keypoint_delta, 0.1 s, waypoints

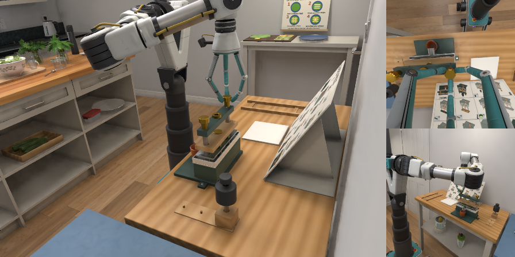R 84 329 863, 0 100 0, 89 0 46, 24, tips 0 -20 198, 16 9 199, -15 9 199. Base. Camera 539, -3 44 89, 100 8 0

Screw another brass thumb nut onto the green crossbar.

R500501500511501511489501490t500508498i489494496m510493496 B500500500
